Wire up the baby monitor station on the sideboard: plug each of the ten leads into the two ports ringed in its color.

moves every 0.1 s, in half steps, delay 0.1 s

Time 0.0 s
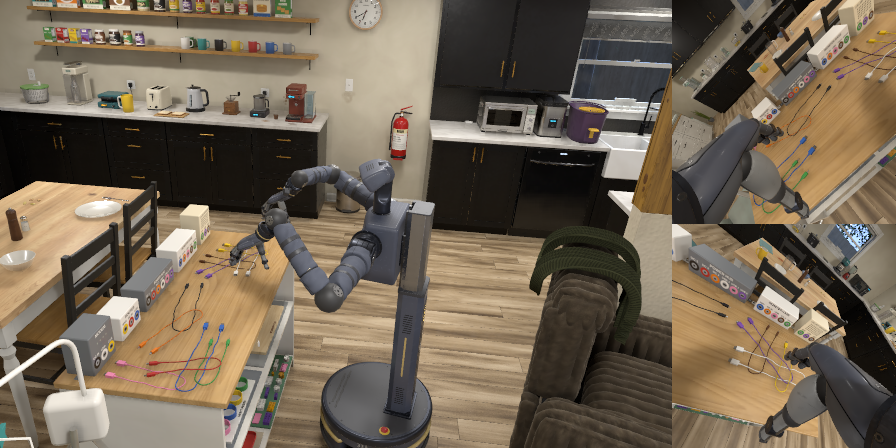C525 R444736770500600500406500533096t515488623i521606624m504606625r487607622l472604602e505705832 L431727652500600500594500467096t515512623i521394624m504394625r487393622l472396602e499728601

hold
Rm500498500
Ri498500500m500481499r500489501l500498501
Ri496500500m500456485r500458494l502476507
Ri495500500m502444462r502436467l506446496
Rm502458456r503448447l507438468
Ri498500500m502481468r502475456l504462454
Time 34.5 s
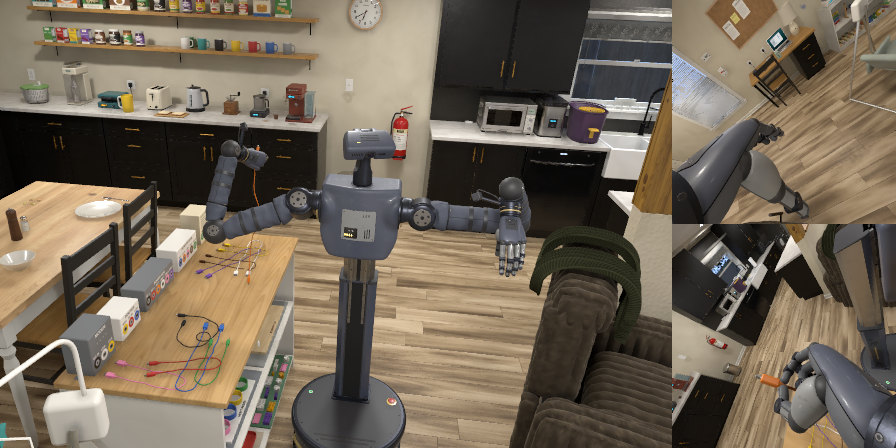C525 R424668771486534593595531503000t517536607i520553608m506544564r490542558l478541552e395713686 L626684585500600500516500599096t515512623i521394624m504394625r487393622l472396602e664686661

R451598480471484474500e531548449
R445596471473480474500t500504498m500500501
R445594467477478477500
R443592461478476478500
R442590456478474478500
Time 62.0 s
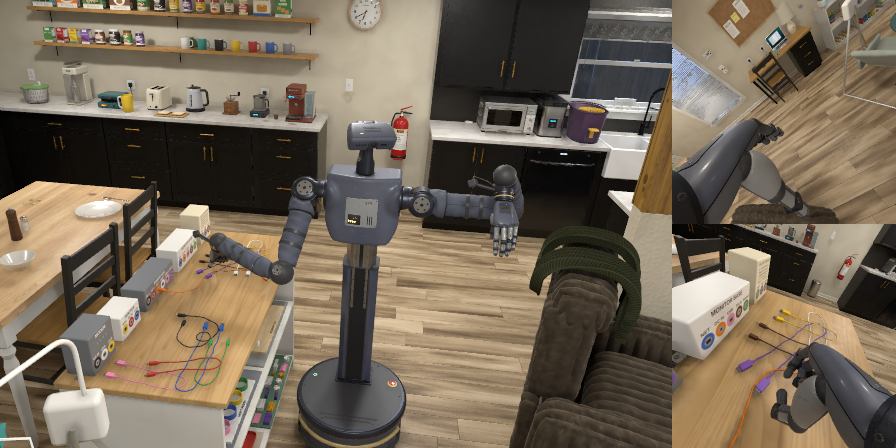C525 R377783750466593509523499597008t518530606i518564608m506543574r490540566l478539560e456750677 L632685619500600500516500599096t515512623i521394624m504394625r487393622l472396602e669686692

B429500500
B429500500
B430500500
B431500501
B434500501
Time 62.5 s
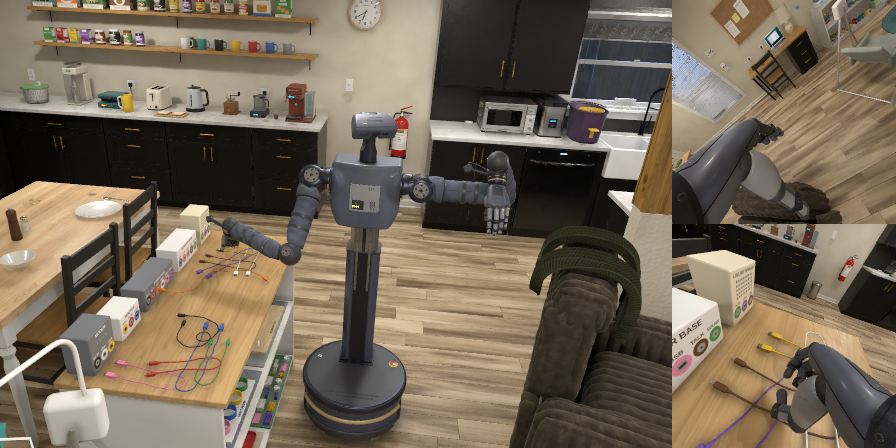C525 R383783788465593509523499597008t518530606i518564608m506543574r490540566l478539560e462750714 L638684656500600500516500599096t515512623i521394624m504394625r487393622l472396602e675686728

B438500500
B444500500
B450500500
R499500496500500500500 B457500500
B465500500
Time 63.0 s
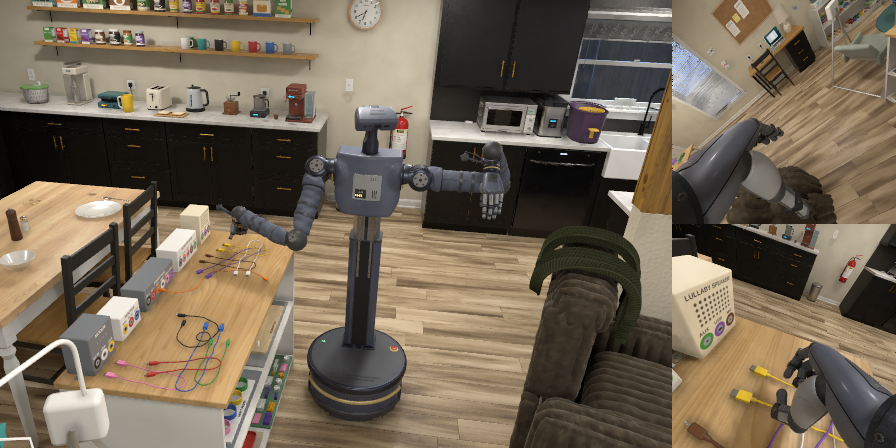C525 R387783818465593509523500597008t518530606i518564608m506543574r490540566l478539560e467750745 L643684687500600500516500599096t515512623i521394624m504394625r487393622l472396602e680686760

B475500500
B484500500
B493500500
hold
hold
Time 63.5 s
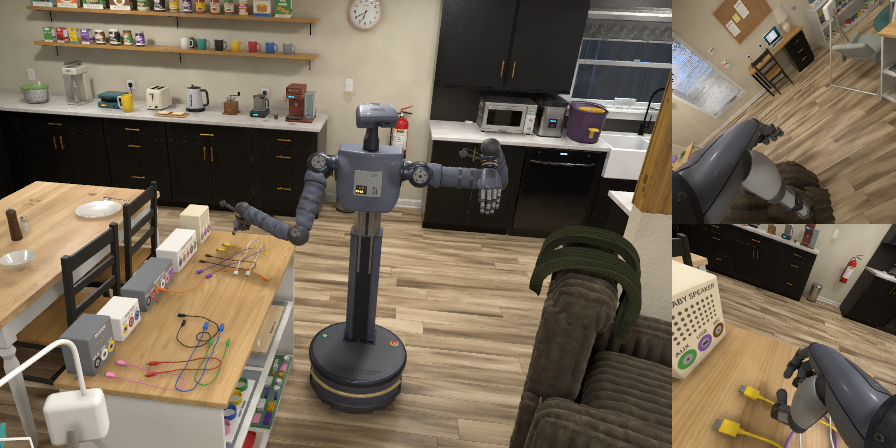C525 R389783827465593508523500597008t518530606i518564608m506543574r490540566l478539560e469750757 L644684697500600500516500599096t515512623i521394624m504394625r487393622l472396602e682686772

hold
hold
hold
hold
R500500500
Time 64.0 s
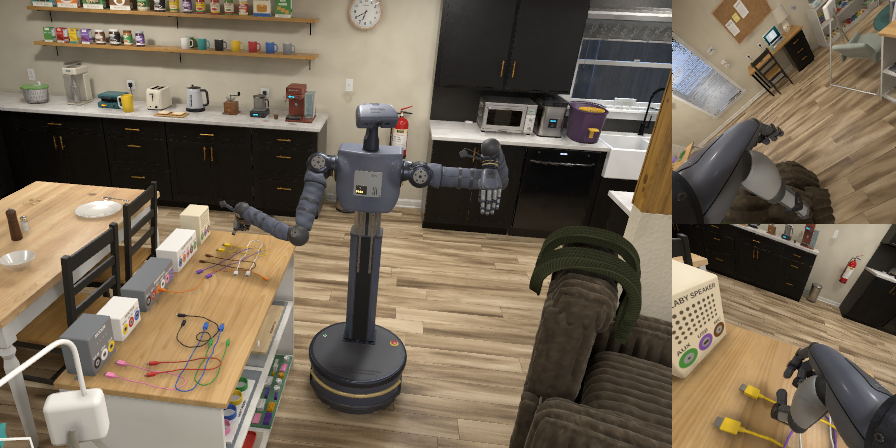C525 R389783827465593509523500597008t518530606i518564608m506543574r490540566l478539560e469750757 L644684696500600500516500599096t515512623i521394624m504394625r487393622l472396602e682686772

hold
hold
hold
R496512501
R493526500
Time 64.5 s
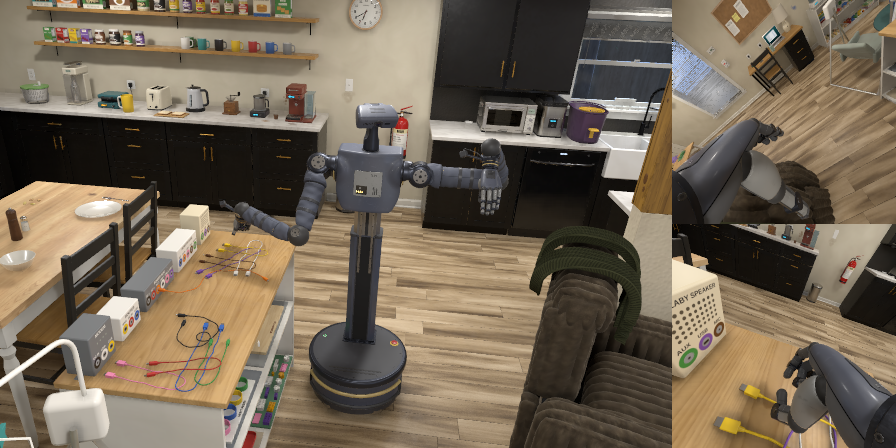C525 R389783827465593509523500597008t518530606i518564608m506543574r490540566l478539560e469750757 L644684696500600500516500599096t515512623i521394624m504394625r487393622l472396602e682686772

R490540499500502500500
R488548501
R488542501
R491530501
R496516501
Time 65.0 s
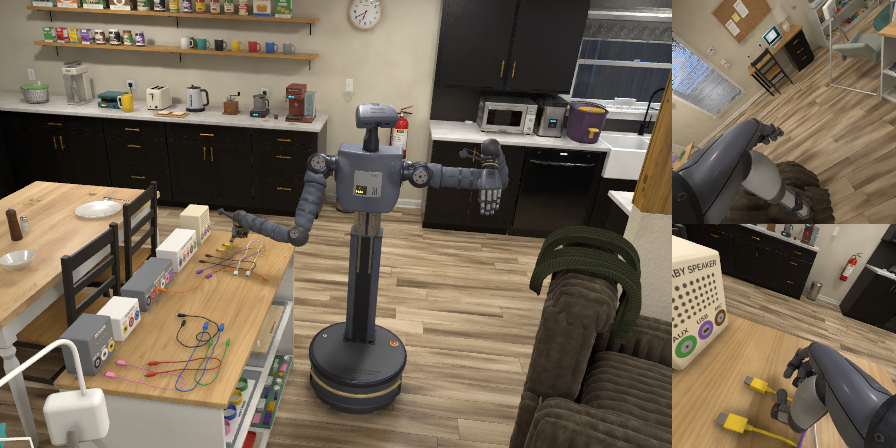C525 R386793827466593509524499597008t518530606i518564608m506543574r490540566l478539560e469752759 L644684696500600500516500599096t515512623i521394624m504394625r487393622l472396602e682686772

R498506501
R500502500
hold
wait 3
R496508501
R494518502
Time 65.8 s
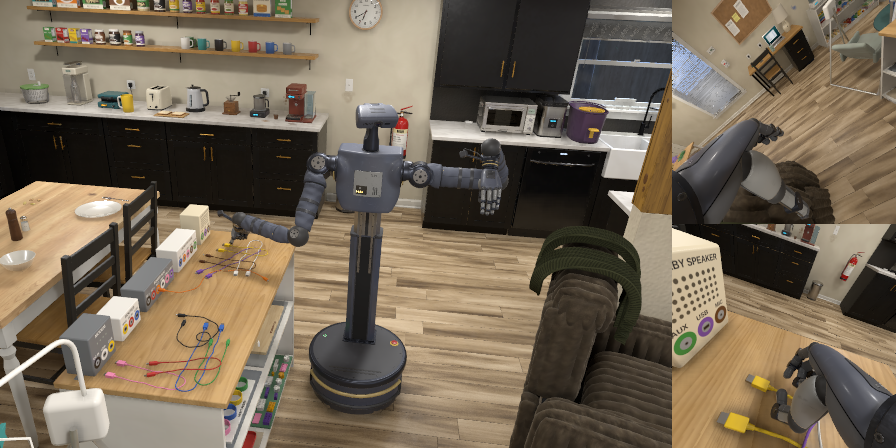C525 R386795827465593509524500597008t518530606i518564608m506543574r490540566l478539560e468752760 L644684696500600500516500599096t515512623i521394624m504394625r487393622l472396602e682686772

R491528504
R491534504
R491530504
R492522503
R494514502
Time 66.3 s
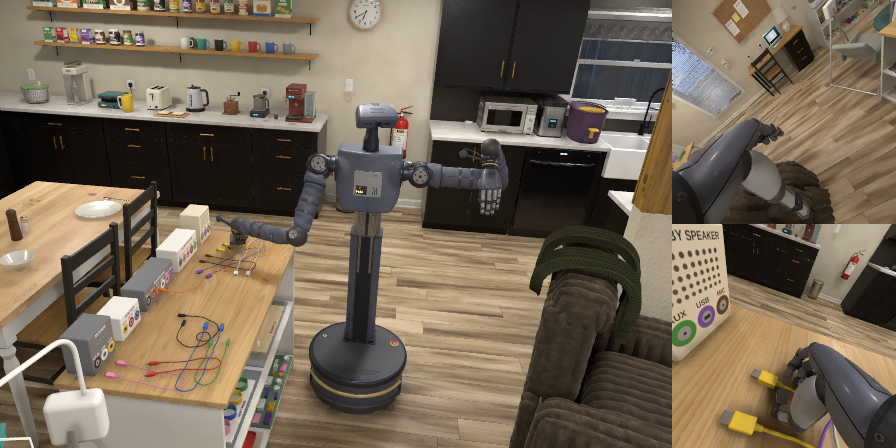C525 R383802828466593509524499597008t518530606i518564608m506543574r490540566l478539560e467754763 L644684696500600500516500599096t515512623i521394624m504394625r487393622l472396602e682686772

R496510501
hold
R500504500t500499500
Rt500501500i500497499m500500499r500500498l501500498
Rm500500497r500500497
Rt500502500l501500497
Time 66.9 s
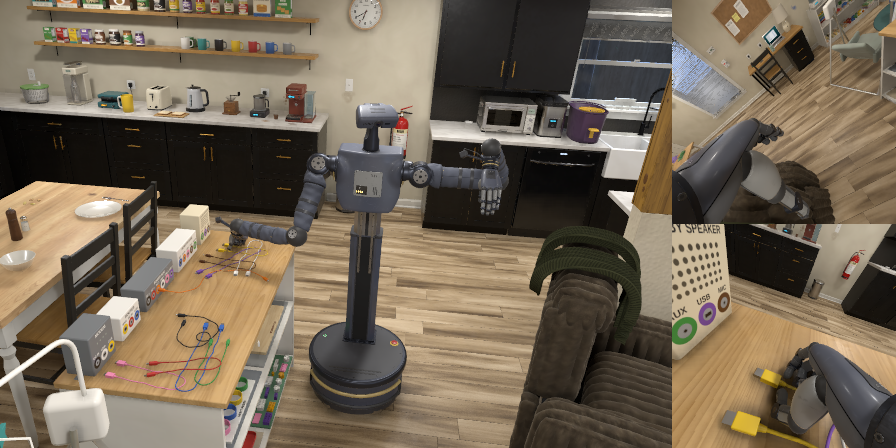C525 R383804828465593509524500597007t518531606i518563607m506543573r490540565l479539559e467754764 L644685696500600500516500599096t515512623i521394624m504394625r487393622l472396602e682686772

R500496500t500502500i501498500m500500497r500500497
R500490500i500498500m500500497r500500497l500500498
R500480500t499502500m500500497r500500497l500500498
R500474500t500502499i500498499m500500497l500501498
R500472500t499504501i500496501m500500506r500500505l500500504
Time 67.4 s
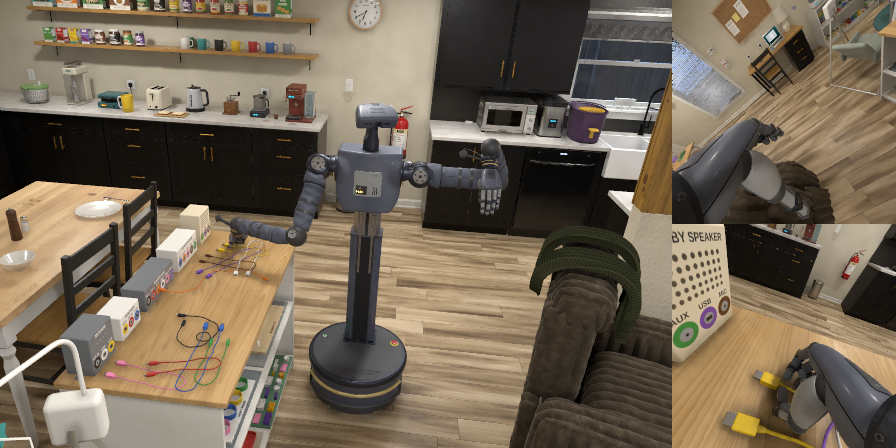C525 R383801828465593509524500597003t518534606i518559607m506543568r490540561l479539555e466754763 L644684696500600500516500599096t515512623i521394624m504394625r487393622l472396602e682686772

R500470500
R500474500t500503501i500496501
R498480501t500502500i500495500
R500490500t500502500i500495500
R500496500t500502500
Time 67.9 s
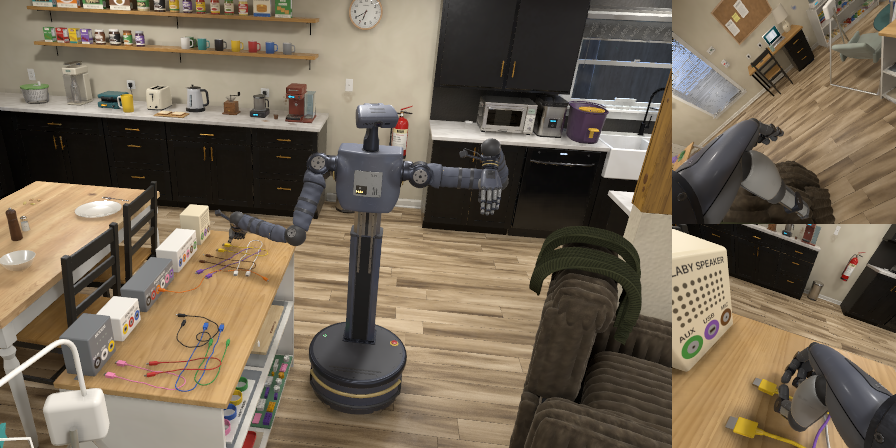C525 R383794828465593509524500597000t517538606i519554608m506543574r490540566l479539560e466752762 L644684696500600500516500599096t515512623i521394624m504394625r487393622l472396602e682686772

Rt500504500i500498500
R500500500t500504500
R500506500t500500499i500498499
R500514500t501502498i501496497m500500498r500500498l500500498
R500526500m500500497r500500497l500500497
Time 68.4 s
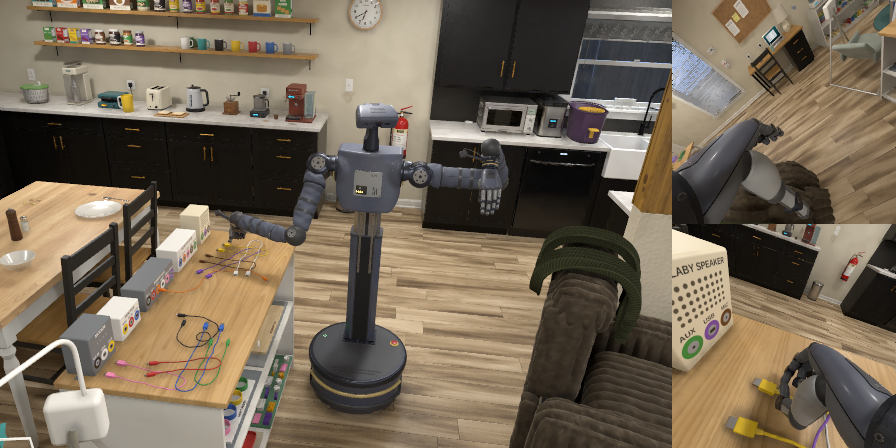C525 R383795828466593509524500597000t517540607i519552609m506543574r490540566l479539560e466752761 L644684696500600500516500599096t515512623i521394624m504394625r487393622l472396602e682686772

R501534497i501497498m500500497r500500497
R501534497t500502499m500500497r500500497l501500498
R500528500
R501516502t500501499i500499499l500501499
R500508500t500497500i499505501m500500502r500500502l500500501
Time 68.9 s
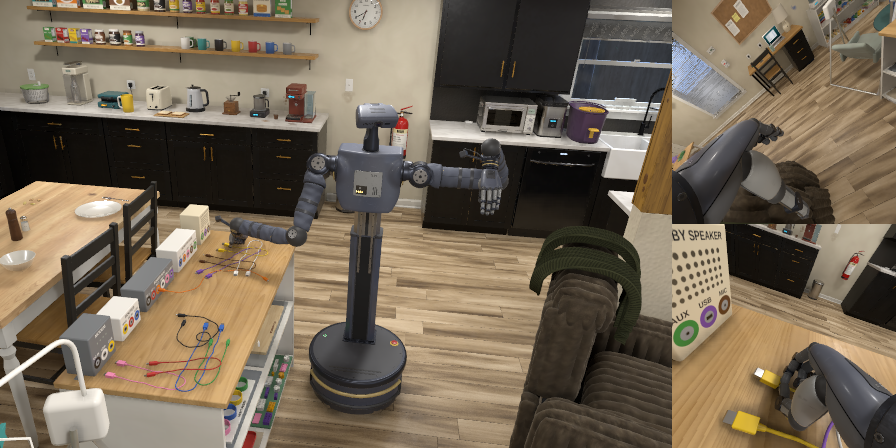C525 R383802828465593509524499597000t517540606i520551607m506543570r490540562l479539556e467754763 L644685696500600500516500599096t515512623i521394624m504394625r487393622l472396602e682686772

Rt500492502i498511501m500500504r500501503
Rt500492501i498512502m500501503r500501503l500499503
Ri498512502m500500502r500500502l500500502
Ri499504500m500500501l500500502
Rr500499501
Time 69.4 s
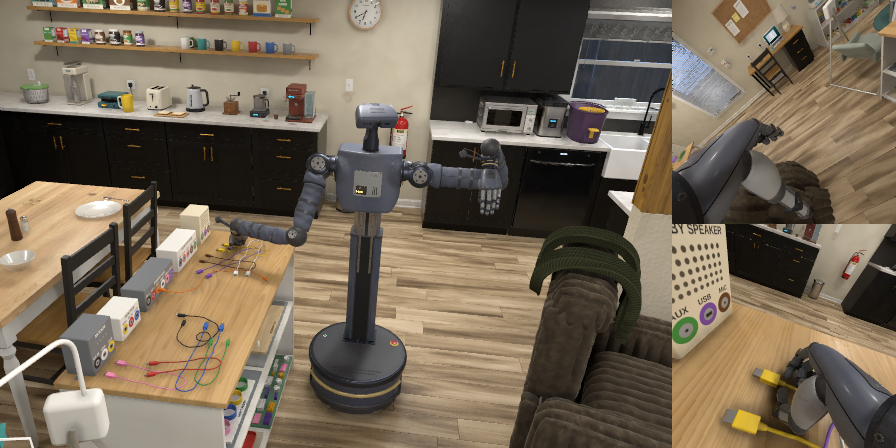C525 R383803828466593509524500597007t517532607i518564608m506543573r490541565l478539559e467754764 L644684696500600500516500599096t515512623i521394624m504394625r487393622l472396602e682686772

Ri500499500
R502494499
R506486498
R511474495
R516464495
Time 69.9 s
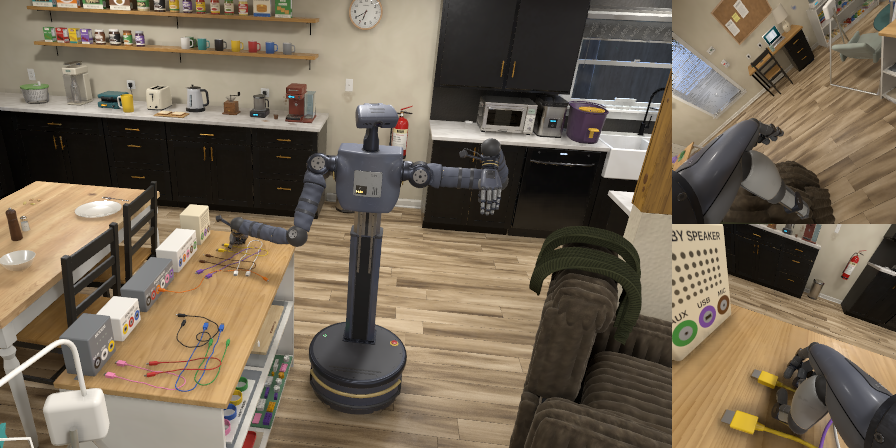C525 R384801827466593509524500597008t517531607i518564608m506543574r490540566l479539560e467754763 L644684696500600500516500599096t515512623i521394624m504394625r487393622l472396602e682686772

R515464497
R512472497
R506482498
hold
hold
